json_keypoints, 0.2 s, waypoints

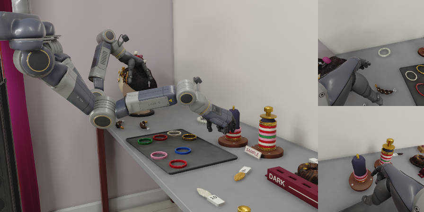R 714 -157 831, 24 50 -83, 90 -43 0, 44, tips 15 6 125, 15 87 125, 6 43 74, -10 40 65, -22 39 59. L 474 220 982, 16 -30 -94, -88 -48 0, 96, tips 15 12 123, 21 -106 124, 4 -106 125, -13 -107 122, -28 -104 102. Base. Camera 228 -1309 1209, 21 95 -22, 98 -22 -3
{"right": {"points": [685.6, -217.3, 930.8, 685.3, -143.2, 831.0, 743.5, -170.8, 831.1], "thumb": [14.9, 5.8, 124.7], "index": [14.7, 87.2, 125.2], "middle": [6.2, 43.2, 73.7], "ring": [-9.8, 40.5, 65.1], "little": [-21.7, 39.1, 59.3]}, "left": {"points": [454.3, 255.9, 1094.9, 423.0, 192.2, 982.1, 524.7, 248.0, 982.1], "thumb": [15.0, 12.0, 123.1], "index": [21.1, -105.7, 124.2], "middle": [4.0, -106.2, 125.3], "ring": [-12.6, -106.9, 121.5], "little": [-28.2, -104.4, 102.2]}, "base": [0.0, 0.0, 0.000]}

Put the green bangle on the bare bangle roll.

{"right": {"points": [641.3, -195.5, 926.8, 638.3, -121.7, 826.8, 697.8, -148.1, 826.7], "thumb": [14.9, 5.5, 124.8], "index": [14.8, 87.6, 125.2], "ring": [-9.8, 40.5, 65.7], "little": [-21.3, 39.1, 58.9]}, "left": {"points": [454.3, 256.5, 1094.8, 423.0, 192.8, 982.0, 524.7, 248.6, 981.9]}, "base": [0.0, -0.2, 0.000]}
